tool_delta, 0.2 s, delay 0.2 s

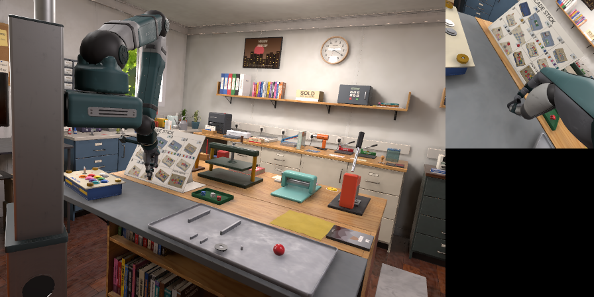R -268 322 1166, 0 100 0, 17 0 99, 2, tips 16 35 124, 16 58 126, 7 45 63. Base. Camera 452, 1 16 99, 100 -9 0

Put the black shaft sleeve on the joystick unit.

R600537496499501473498t501511497i502489496m500500500 B500500500
